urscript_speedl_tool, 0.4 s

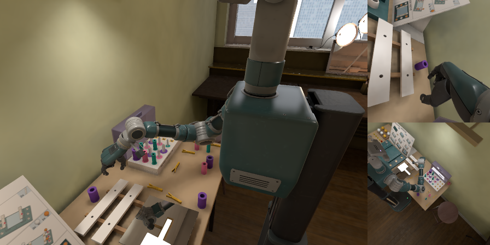R -297 581 617, -13 97 22, -86 0 -51, 30, tips 15 15 124, 15 78 125, 7 43 74, -10 40 66, -21 39 60. Base. Camera 687, 0 49 87, 100 1 0

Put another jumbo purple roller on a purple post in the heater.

speedl(in_tool([0.039, 0.196, 0.046, 0.06, 0.12, 0.13]), a=5)
rq_move(174)
set_thumb([0.000, 0.000, 0.000])
set_index([0.000, 0.000, 0.000])
set_middle([0.000, 0.000, 0.000])
set_ring([0.000, 0.000, 0.000])
set_little([0.000, 0.000, 0.000])
set_base([0.000, 0.000, 0.000])
